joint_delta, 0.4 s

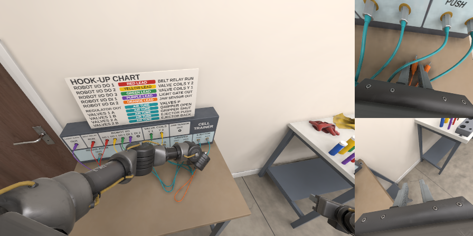R joints 39 72 -56 134 -57 -57 134, 465 -406 1075, 68 -10 -73, -15 -99 0, 30. L joints 55 1 -86 51 -40 -56 132, 645 68 867, 53 18 -83, 32 -95 0, 21. Torso joints 920. Base. Head 16 40. Camera 132 24 1626, 74 22 -64, 28 -96 0

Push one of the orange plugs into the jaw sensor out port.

L499502495504505496501479 B500500500 E499500
